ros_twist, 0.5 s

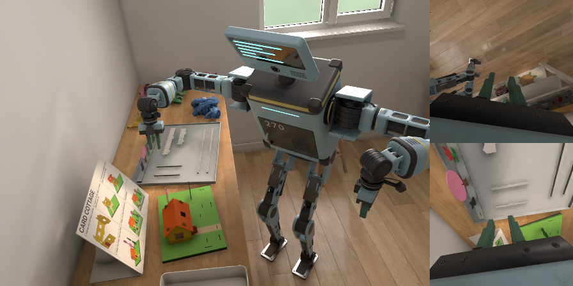R 427 -521 157, 17 12 -98, -60 80 0, 30. L 331 418 152, 0 0 -100, 100 0 0, 30. Base. Camera 1228 553 1036, -62 -54 -57, -60 79 -10

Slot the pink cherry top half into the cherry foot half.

right_twist: {linear: {x: -0.097, y: -0.130, z: 0.000}, angular: {x: -0.01, y: -0.01, z: -0.10}}
right_gripper: {position: 0.030}
left_twist: {linear: {x: 0.000, y: 0.000, z: 0.000}, angular: {x: 0.00, y: 0.00, z: 0.00}}
left_gripper: {position: 0.030}
cmd_vel: {linear: {x: 0.000, y: 0.000}, angular: {z: 0.000}}
